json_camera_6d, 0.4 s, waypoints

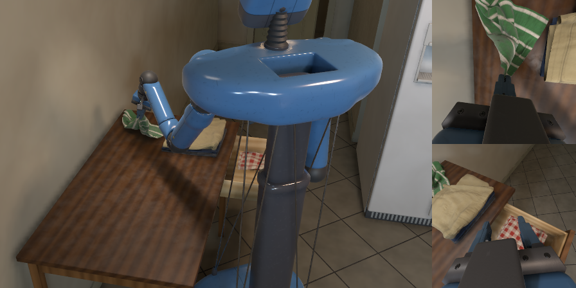R 188 -115 2210, -40 18 90, 86 -26 44, 60. L -349 -131 2162, -27 65 70, 90 42 -4, 2. Base. Camera 2041, 3 -84 -54
{"right": {"position": [0.188, -0.115, 2.210], "rotation": [-0.313, -0.948, 0.052, 0.861, -0.261, 0.437], "gripper": 0.060}, "left": {"position": [-0.349, -0.131, 2.162], "rotation": [0.329, -0.625, 0.708, 0.904, 0.425, -0.045], "gripper": 0.002}, "base": [0.000, 0.000, 0.000]}

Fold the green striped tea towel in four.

{"right": {"position": [0.188, -0.115, 2.210], "rotation": [-0.313, -0.948, 0.052, 0.861, -0.260, 0.437], "gripper": 0.060}, "left": {"position": [-0.352, -0.137, 2.149], "rotation": [0.534, -0.529, 0.659, 0.800, 0.569, -0.192], "gripper": 0.001}, "base": [0.000, 0.000, 0.000]}
